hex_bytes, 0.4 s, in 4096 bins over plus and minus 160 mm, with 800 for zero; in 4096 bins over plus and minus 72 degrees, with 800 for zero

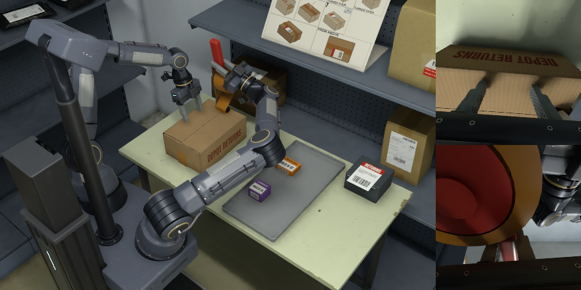R -52 903 1480, -76 -37 54, -63 18 -76, 22. L -152 1100 1445, 17 98 -14, 64 0 77, 70. Base. Camera 1218, -3 66 75, 100 5 0

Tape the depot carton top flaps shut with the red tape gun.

78BA90832800800800FF98008008008008008005D9800800800
